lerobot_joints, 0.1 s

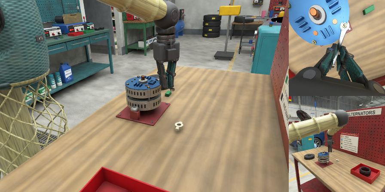R joints 113 41 54 94 -73 -68 -70, 810 -245 150, 2 1 -100, 91 41 2, 11. Torso joints 702. Camera 802 -954 424, -10 90 -42, 100 9 -4
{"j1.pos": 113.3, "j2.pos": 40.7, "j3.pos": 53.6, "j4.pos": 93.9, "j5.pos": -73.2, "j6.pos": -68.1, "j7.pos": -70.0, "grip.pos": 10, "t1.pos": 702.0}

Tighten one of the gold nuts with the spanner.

{"j1.pos": 113.7, "j2.pos": 41.2, "j3.pos": 53.1, "j4.pos": 94.6, "j5.pos": -72.9, "j6.pos": -68.9, "j7.pos": -62.1, "grip.pos": 0, "t1.pos": 702.8}
